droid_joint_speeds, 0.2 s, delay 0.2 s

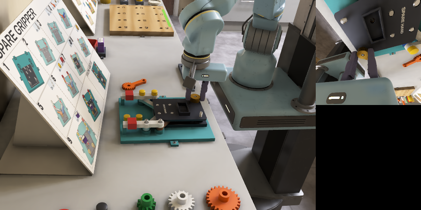R joints -61 25 -19 108 -4 57 118, 383 339 901, 0 0 -100, 99 -13 0, 25. Torso joints 416. Camera 583 1030 1337, -14 -82 -55, -99 12 7

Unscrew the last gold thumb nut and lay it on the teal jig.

[0.34, -0.01, 0.51, -0.03, -0.28, 0.00, -1.70, 0.77, 0.000]
